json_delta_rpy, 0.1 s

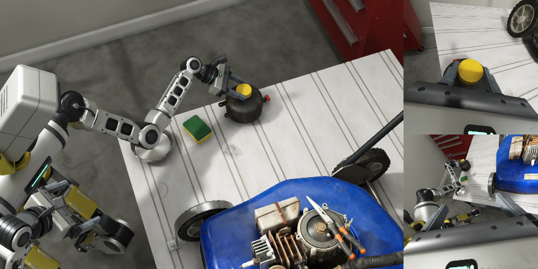R 326 -70 550, 11 76 -64, 92 -32 -23, 110. L 402 684 123, 80 27 -53, 32 -95 0, 53. Camera 966 -480 1823, -30 46 -83, 89 45 -7

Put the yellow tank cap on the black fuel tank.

{"left": {"position": {"x": 0.3, "y": 0.3, "z": -0.1}, "rotation": {"roll": 0.4, "pitch": 0.0, "yaw": -5.5}, "grip": 0.39}}
